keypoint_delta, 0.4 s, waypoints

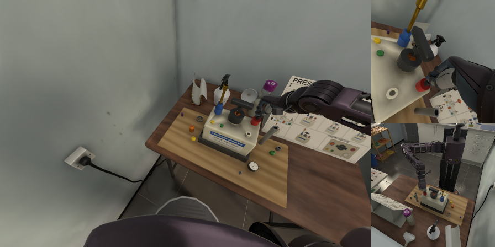R 295 383 330, 0 100 1, -15 -1 99, 0, tips 16 43 102, 22 45 106, 6 38 103, -9 36 47, -18 35 43. Base. Camera 603, 0 80 60, 100 0 0

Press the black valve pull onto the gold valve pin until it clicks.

R505513503502499497502499497t499508496i496490496m499497499r500500500l500500500 B500500500
